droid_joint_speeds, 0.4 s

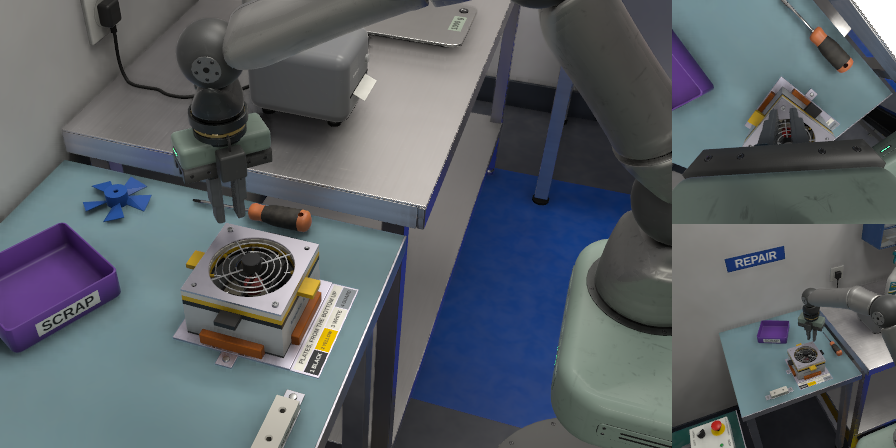R joints -19 30 -2 84 1 65 63, 581 167 918, 0 -1 -100, -73 -68 1, 16. Torso joints 398. Base. Camera 191 894 1586, 24 -72 -65, -95 -32 0

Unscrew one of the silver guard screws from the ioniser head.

[0.00, 0.01, 0.00, 0.00, 0.00, -0.02, 0.00, 0.86, 0.000, 0.000, 0.000, 0.000]
